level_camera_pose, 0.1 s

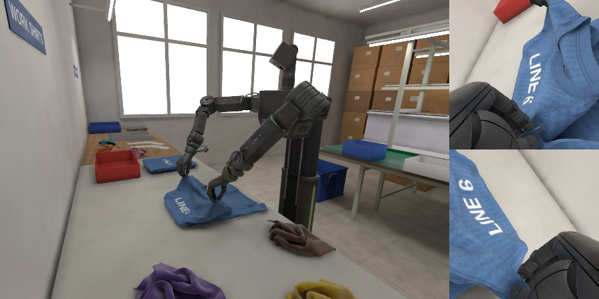R -194 411 1078, 0 100 0, -56 0 -83, 1, tips 14 35 103, 17 49 105, 4 49 105, -11 45 103, -24 46 92. L -17 405 804, 0 100 0, 93 0 -36, 0, tips 14 -36 102, 17 -50 105, 3 -49 105, -11 -44 102, -23 -46 92. Base. Camera 514, 1 24 97, 100 -3 0
R452603520500600500444500417001t500500500i500500500m500500500r500500500l500500500 L496601451500600500593500464000t500500500i500500500m500500500r500500500l500500500 B500500500

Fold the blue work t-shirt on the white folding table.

R447597518500600500442500418000t500512495i500492497m500496498l500501500 L492596445500600500596500473000t501489496i499510497m500505498r500499500l500501500
